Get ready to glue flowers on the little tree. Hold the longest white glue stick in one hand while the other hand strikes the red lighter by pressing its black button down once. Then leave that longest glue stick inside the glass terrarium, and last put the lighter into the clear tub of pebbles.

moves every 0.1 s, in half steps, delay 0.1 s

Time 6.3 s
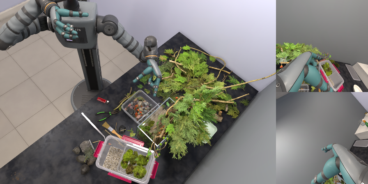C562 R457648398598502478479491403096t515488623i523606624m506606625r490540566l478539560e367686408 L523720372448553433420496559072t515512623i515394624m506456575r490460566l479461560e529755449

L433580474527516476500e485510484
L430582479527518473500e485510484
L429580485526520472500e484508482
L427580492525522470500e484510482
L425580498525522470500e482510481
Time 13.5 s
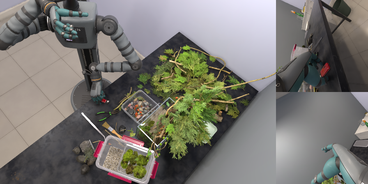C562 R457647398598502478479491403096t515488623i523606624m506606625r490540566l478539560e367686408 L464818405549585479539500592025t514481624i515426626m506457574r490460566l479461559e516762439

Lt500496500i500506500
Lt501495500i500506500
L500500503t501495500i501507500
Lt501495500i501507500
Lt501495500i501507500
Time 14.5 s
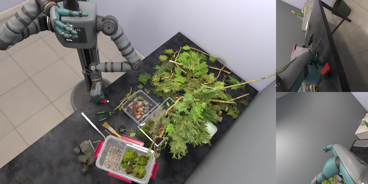C562 R457647398598502478479491403096t515488623i523606624m506606625r490540566l478539560e367686408 L464818405548585479539500592011t515473624i516438626m506456574r490460566l479461559e516762439

R484538474491494502500 L499454498t501484496i502514495m500500497r500500497
R475558456488490502500 L497430490502496506500t501489497i501509497m500500497r500500497l501499498
R471572447486488501500 L494414479508488514500t500491498i500507498m500500497r500500497l500500498e508476471
R468578444483488501500 L491412463516480523500t501491498i501508498m500500497r500500497l500500498
R468580444481486502500 L490418452521476529500t501489498i502511497m500500497r500500497l500500498
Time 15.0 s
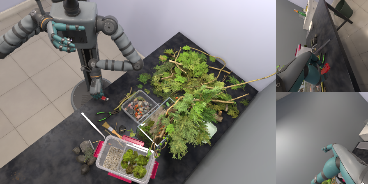C562 R453659389599501485485482403096t515488623i523606624m506606625r490540566l478539560e358703406 L464804403545588484535500594011t515472624i516438626m506456569r490460561l479460555e518759436

R468580444482486504500 L489426447523474533500t501491498i502509497m500500497l500499498
R470580442484488502500 L488432446524472537500t501492498i501508497m500500497r499499498l500499498
R471580444484488502500 L488434446524472537500m500500497
R472580443482486504500 L491434446524472537500m500499498r500498499l500499499e492474468
R472578443484486502500 L491436446524472537500i501508498
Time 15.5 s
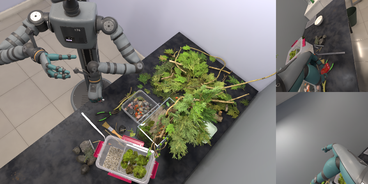C562 R445682372600503497498466406096t515488623i523606624m506606625r490540566l478539560e344725415 L460784389515598512513486598011t515472624i516438625m506456564r490459557l479459552e518752427

R470578442483486501500 L491438446523472538500
R468576441483488501500 L492438448523472538500e489470467
R468574441483488501500e508470488 L492438448523472535500e491464466
R472576446482486504500 L492438448523472535500
R473578447482486504500 L490440449523472538500t501491498i501510497r499499499
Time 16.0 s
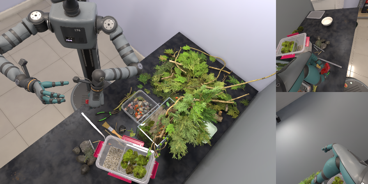C562 R436704355600505508510452413096t515488623i523606624m506606625r490540566l478539560e339719418 L456766374475591533495465594011t515472624i516438626m506455563r490458557l478458552e515744419

R473576447484488502500 L491442451523472535500t501489498i501511497
R476574450486488501500e565512456 L491442451523472535500t501491498i501510498
R479560458488490502500e569508458 L490442452523472535500t501490497i502511497
R484540470488494502500e564514465 L490442452523472535500t501488497i502513496
R492524486494496502500 L488442453521472537500t501486496i502515495m500500499
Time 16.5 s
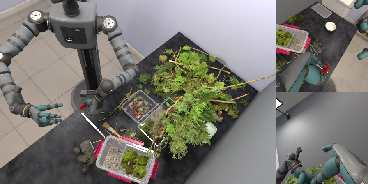C562 R429724341598509519521440423096t515488623i523606624m506606625r490540566l478539560e353721408 L452749360437567539488442580011t515472624i515438626m506455563r490457556l478458551e508739411

L488442453521472537500t501484496i502516495l500500499
L488442456523472535500t501483495i503518494
L489446457523472535500
L490456465518476529500t502483495
L492466473513484520500t502485496i503515495
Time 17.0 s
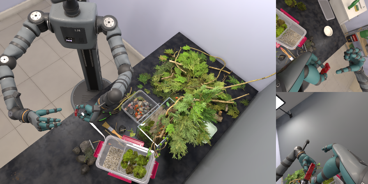C562 R428727339597511521523439425096t515488623i523606624m506606625r490540566l478539560e357723406 L448732346410532530493422562010t515472624i515438626m507455562r490457556l478458551e501732405

L496480488507492512500t501491498i501510497
L499494498t501493498i501508497
L500500503500498500500m500500501l501500501
Lt501492498
Li501508498
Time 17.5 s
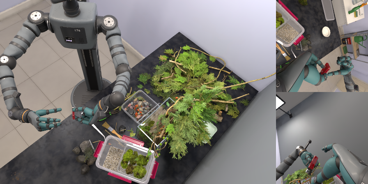C562 R428727339597511521523439424096t515488623i523606624m506606625r490540566l478539560e357723406 L447727341405521524496418557011t515473624i515438625m507455563r490457556l478458551e499730404

hold
hold
R499498506 L499500506
R499498508 L501500507
hold
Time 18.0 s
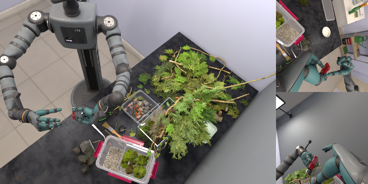C562 R428727339597511521523439424096t515488623i523606624m506606625r490540566l478539560e357723406 L446728341405521524496418557011t515473624i515438626m507455563r490457556l478458551e499730404

hold
R501498504
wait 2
R517500509499500498500 L498498504
R537502514495502497500
R549504517495502497500
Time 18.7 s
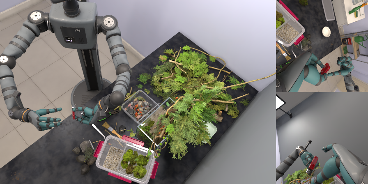C562 R429727339597510521523438425096t515488623i523606624m506606625r490540566l478539560e357723406 L446728342405521524496418557011t515473624i515438626m507455563r490457556l478458551e499730404

R551504516496502498500
R545504515
R540502515499500498500
R534502511
R530502509
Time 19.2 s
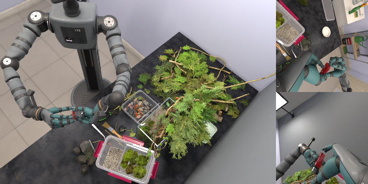C562 R442729343598509519520435426096t515488623i523606624m506606625r490540566l478539560e360726405 L447727342405521524496418557011t515473624i515438626m507455563r490457556l478458551e499730404

R527502509
R523500510
R513500507
hold
hold
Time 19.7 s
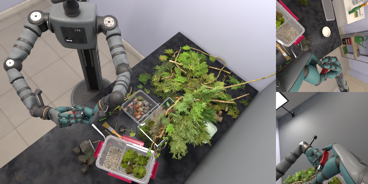C562 R449729344598509519520435426096t515488623i523606624m506606625r490540566l478539560e363727404 L447727342405521524496418557011t515472624i515438626m507455563r490457556l478458551e499730404

Ri501500500
hold
hold
Rt500505501i500496501m500495500
hold
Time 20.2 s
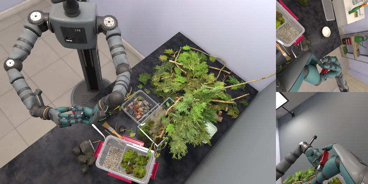C562 R449729344598509519520435426096t515488623i524606624m506606625r490540566l478539560e363727404 L447727342405521524496418557011t515472624i515438626m507455563r490457556l478458551e499730404

Rt500504501m500495500
Rt500506500m500495500
Rt500506500m500495500
Rt500505500m500495500
Rt500505500m500495500
Rt500506500m500495500
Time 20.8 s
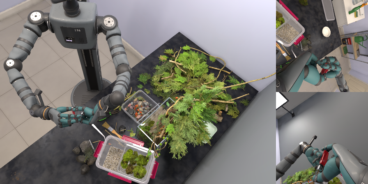C562 R449729344598509519520435426086t515498624i524603625m506596625r490540566l478539560e363727404 L447728342405521524496418557011t515472624i515438626m507455563r490457556l478458551e499730404

Rt500506500m500495500
Rt500506500m500495500
Rt500501500m500495500
Rt500499500m500495500
Rm500495500
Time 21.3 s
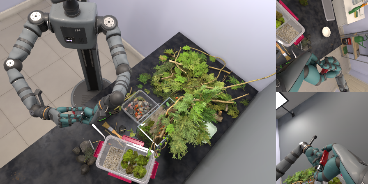C562 R449729344598509519520435426076t515505624i524603625m506588625r490540566l478539560e363727404 L447727342405521524496418557011t515472624i515438626m507455563r490457556l478458551e499730404

Rm500495500
Rm500495500
Rm500495500
Rm500495500
Rm500495500
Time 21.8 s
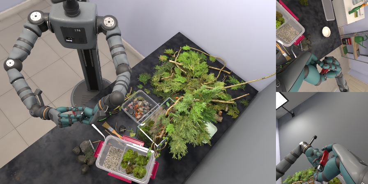C562 R449729344598509519520435426073t515503624i524603625m506580625r490540566l478539560e363727404 L447728342405521524496418557011t515472624i515438626m507455563r490457556l478458551e499730404

Rt500504500i500496501m500499500l501500499
Rt500508500i500495501m500499499r500500497l501500497
hold
Rt500507500m500496499r500500497l500500497
Rt500505501i500497501r500500497l500500498
Rr500500497l500500498
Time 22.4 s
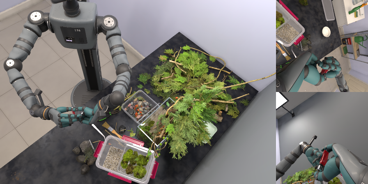C562 R449729344598509519520435426067t515507624i524600625m506579625r490540563l479539556e363727404 L447727342405521524496418557011t515472624i515438626m507455563r490457556l478458551e499730404

Rl500501498
Lt501493499i501506499m500500501
Rt500506500m500498500r500501499l500501499 Lt501503502i500494502m499503512r500500501
Lt500519503i502481503m498496537r500501502l500500501
Lt499533500i504468500m498462556r500500504
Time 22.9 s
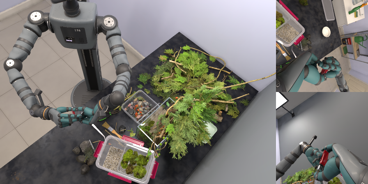C562 R449729344598509519520435426069t515506624i524600626m506579625r490541560l478540554e363727404 L447727342405521524496418557013t515474625i515434627m506458571r490457557l478458551e499730404

Rm500497500r499501499 Lt501530498i507468497m496439546r501503506l501502505
Lt501522496i506476496m499450522r500502507l501502507
Li504488497m504475504
Li502495499m503489500r500500502l500501503
Lm502493499r500500501
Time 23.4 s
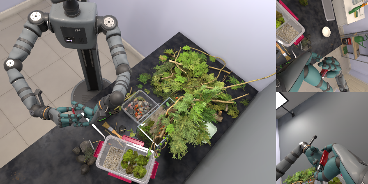C562 R449729344598509519520435426068t515506624i524600626m506579625r490542559l478541554e363727404 L447727342405521524496418557096t515511623i523395624m505399626r490460565l479461559e499730404

Lm501496499
hold
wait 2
L522494498t500495501i500509501m500506500
L546490494t500489501i500514501m500511500
R501498504 L571492492496500495500t500487501i500514500m500512500
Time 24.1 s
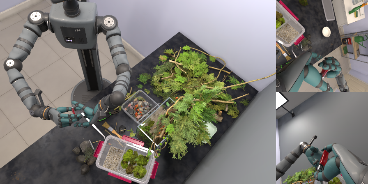C562 R449729344598509519520435426068t515506624i524600626m506579625r490542559l478541554e363727404 L448727341405521524496418557096t515511623i524397625m506395625r490460566l479461559e499729404

L586500496494498489500t500487500i500512500m500512500
L595510504492496483500t500488500i500513500m500512500
L594522512488494479500t500487500i500513500m500512500
L587532520485492471500t500487500i500512500m500512500
L582540527482492468500t500489500i500512500m500512500
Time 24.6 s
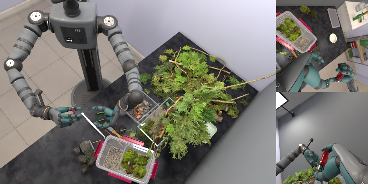C562 R449729344598509519520435426068t515506624i524600626m506579625r490542559l478541554e363727404 L472729340408533520485422561058t515490624i524420625m506415625r490460566l479461559e509725407

L580544531482492468500t500490500i500510500m500512500
L579544529484492467500t500491500i500505500m500511500e554520549
L579544532483492465500t500492500i500503500m500505500e554518555
L577546536483492465500t500497500m500504500
L572546545483492465500
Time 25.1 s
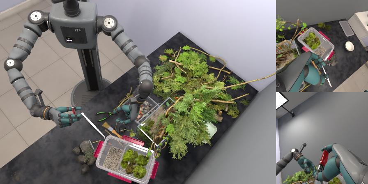C562 R449729344598509519520435426068t515506624i524600626m506579625r490542559l478541554e363727404 L496742346422563505458442570027t515475624i524433625m506433625r490460566l479461559e524732421

L565546553481492464500t500495498i500504499m500505498r500500499l500499499
L558546564482494461500t500499500i500501500m500500499r500500501l500499500
L552544569482494458500i500499500m500499500e556472609
L543536563484494464500r500500501l500500501e552432604
L532532556488496472500e539392584
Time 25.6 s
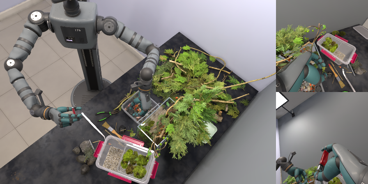C562 R449729344598509520520435426068t515506624i524600626m506579625r490542559l478541554e363727404 L515756360450586487438475574022t515472624i524435625m506435625r490460566l478460559e540733447

L529530553489496470500e521364565
L536536561487496467500e500360548
L542540572484496464500e488392540
L544540575483494462500
Rt501505500i499497500 L543544573483494462500
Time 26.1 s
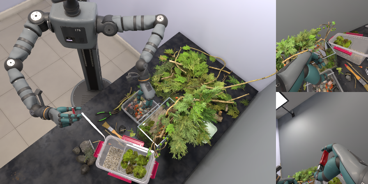C562 R449729344598509519520435426068t515506624i524600626m506579625r490542559l478541554e363727404 L526767376479594474432505573024t515473624i524434625m506434625r490460567l478461560e544699465

L544546572483494460500
L546548574483494460500
L546548574480494459500
L543546570482496461500
L536540561485496466500
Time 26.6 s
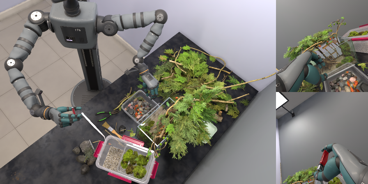C562 R449729344598509519520435426067t516507624i523599625m506579625r490542559l478541554e363727404 L540779395516590459436541565024t515473624i524434625m506434625r490460567l478461560e544698469

L527532547489496473500
L515518529494498482500
hold
L500500503
hold
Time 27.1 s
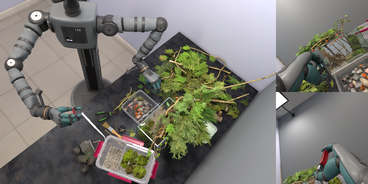C562 R449729344598509519520435426067t516507624i523599625m506579625r490542559l478541554e363727404 L547786405534580451445559559024t515473624i524434625m506434625r490460567l478461560e545707466

hold
hold
hold
Rt499505501i501499501 L497496500
hold
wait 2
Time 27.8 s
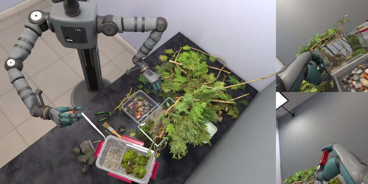C562 R449729344598509519520435426069t515506625i524600625m506579625r490542559l478541554e363727404 L547786405534581452445559559024t515473624i524434625m506434625r490460567l478461560e545707466

hold
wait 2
L497516487t500497500r500500499
L498532471t500493498i500502499m500502499r500500498l501500499
L500542462t500498500i500501500m500501500r500500499l501500500
L502544460t500501500
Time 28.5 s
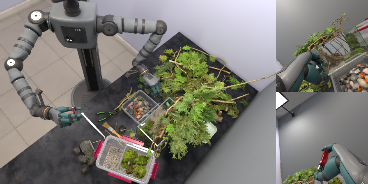C562 R449729344598509519520435426069t515506625i524601625m506579625r490542559l478541554e363727404 L547791401534581452445559559018t515468624i524435625m506435624r490460565l479461559e545712465

L501538469r500500501
L503530478
L506526482
L507524487
L507520489
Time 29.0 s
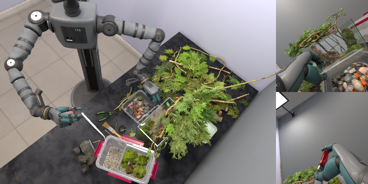C562 R449729344598509519520435426069t515506625i524601625m506579625r490542559l478541554e363727404 L549801393534581452445559559021t515471624i524435625m506435625r490460566l479461560e545723461

L505516491
Rt501506500i499497500 L503508495
L500502500
hold
hold
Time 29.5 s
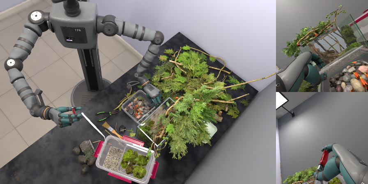C562 R449729344598509519520435426067t516507624i523599625m506579625r490542559l478541554e363727404 L550804391534581452445559559021t515471624i524435625m506435625r490460566l479461560e544727460

Lt500498500i500502500m500502500
Lt500496500i500504500m500504500
Li500504500m500504500
Lt500497500i500504500m500504500
Lt500497500i500504500m500504500
Lt500497500i500505500m500504500
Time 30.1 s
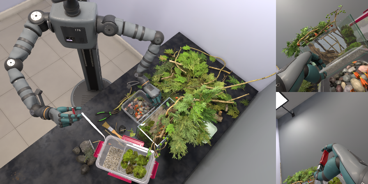C562 R449729344598509519520435426067t516507624i523599625m506579625r490542559l478541554e363727404 L550804391534581452445559559011t515466624i524440625m506440625r490460566l479461560e544727460

Lt500497500i500505500m500504500
Lt500497500i500505500m500505500
Lt500497500i499500500m500499500
Lt500499499i499501499m500501499
Lt500495498i499503498m500503498r500499498l500500498
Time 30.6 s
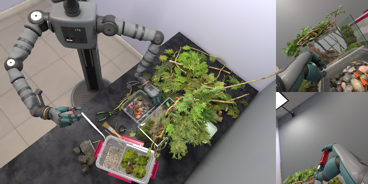C562 R449729344598509519520435426067t516507624i523599625m506579625r490542559l478541554e363727404 L550804391534580452445559559005t515463624i524444626m506443625r490460566l479461560e544727460

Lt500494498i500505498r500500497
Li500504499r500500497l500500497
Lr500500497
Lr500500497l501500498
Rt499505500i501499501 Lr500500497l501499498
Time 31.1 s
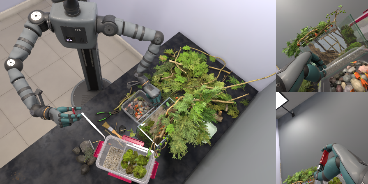C562 R449729344598509519520435426067t516507624i523599625m506579625r490542559l478541554e363727404 L550804391534581452445559559003t515463624i524445625m506444625r490460562l479461556e544727460

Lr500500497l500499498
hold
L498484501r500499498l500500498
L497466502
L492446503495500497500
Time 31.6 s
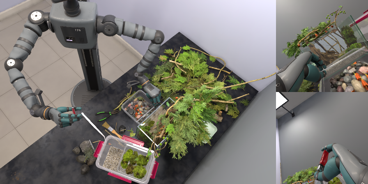C562 R449729344598509519520435426068t515507624i524601625m506579625r490542559l478541554e363727404 L550802391534581452445559559003t515463624i524445625m506444625r490459559l479460553e544726461

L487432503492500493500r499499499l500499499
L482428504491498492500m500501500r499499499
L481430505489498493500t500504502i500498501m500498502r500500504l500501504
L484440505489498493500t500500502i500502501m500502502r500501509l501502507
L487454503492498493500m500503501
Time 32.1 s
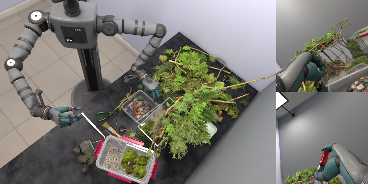C562 R449729344598509519520435426068t515507624i524601625m506579625r490542559l478541554e363727404 L547784391539575446448566554000t515460624i524447625m506446625r490459560l478460555e545716463

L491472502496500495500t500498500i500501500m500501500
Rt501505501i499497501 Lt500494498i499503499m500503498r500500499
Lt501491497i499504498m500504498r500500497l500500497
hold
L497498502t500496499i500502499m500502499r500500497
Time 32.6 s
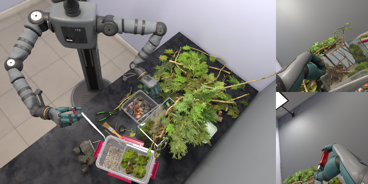C562 R449729344598509519520435426070t515506625i524601625m506579625r490542559l478541554e363727404 L546779391541572445450569552000t515458624i523449625m507449625r490460564l479461557e545713464

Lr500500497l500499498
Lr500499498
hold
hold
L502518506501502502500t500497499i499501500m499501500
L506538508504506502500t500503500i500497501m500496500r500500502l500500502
